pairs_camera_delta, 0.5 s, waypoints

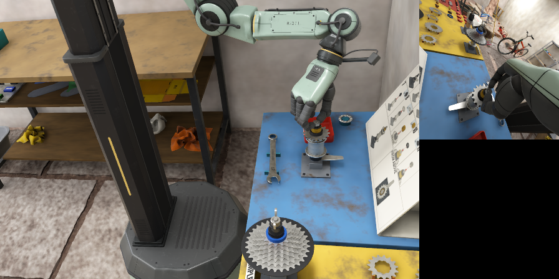R 274 -38 1133, 10 79 60, -77 45 -45, 6, tips 23 38 129, 24 73 131, 8 52 89, -13 48 80. Base. Camera 1679, -14 -77 -62

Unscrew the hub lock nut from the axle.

position x=+0 y=+0 z=-1 rotation rx=-0.7 ry=-3.8 rz=-3.0 grip=-6 thumb thumb_x=+1 thumb_y=+10 thumb_z=-5 index index_x=+2 index_y=-13 index_z=-6 middle middle_x=+0 middle_y=+0 middle_z=-3 ring ring_x=+0 ring_y=+0 ring_z=-3 | base forward=+0 left=+0 turn_left=+0.0
